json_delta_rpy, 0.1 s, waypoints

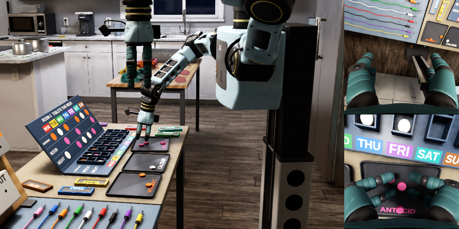R 388 -341 19, 20 0 -98, 0 -100 0, 22, tips 19 -19 109, 19 19 109, -19 19 109, -19 -19 109. L 358 311 400, 0 0 -100, 0 -100 0, 112, tips 19 66 131, 19 -66 131, -19 -66 131, -19 66 131. Base. Camera 318 1277 572, -3 -96 -26, -100 4 -1

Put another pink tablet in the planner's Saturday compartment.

{"right": {"position": {"x": 0.1, "y": -0.5, "z": -13.6}, "rotation": {"roll": 0.0, "pitch": -0.1, "yaw": 0.0}, "grip": 0.11, "thumb": {"thumb_x": 0.0, "thumb_y": 5.0, "thumb_z": 0.0}, "index": {"index_x": 0.0, "index_y": -5.0, "index_z": 0.0}, "middle": {"middle_x": 0.0, "middle_y": -5.0, "middle_z": 0.0}, "ring": {"ring_x": 0.0, "ring_y": 5.0, "ring_z": 0.0}}, "left": {"position": {"x": 0.3, "y": -0.2, "z": 0.0}}, "base": {"forward": -0.1, "left": 0.2, "turn_left": 0.0}}
